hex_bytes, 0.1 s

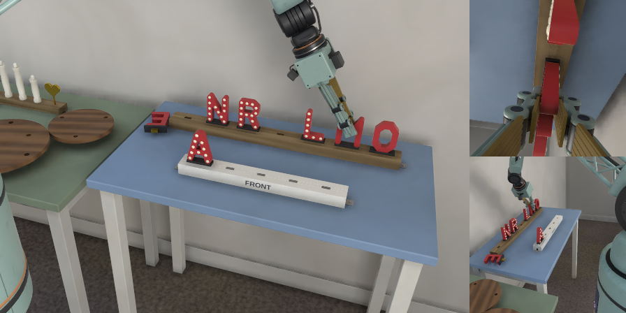R 332 644 1158, 51 85 -16, 30 0 95, 18. Camera 1495, 1 54 84, 100 -3 0

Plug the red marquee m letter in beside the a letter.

7C67FE79C80980180EFFC
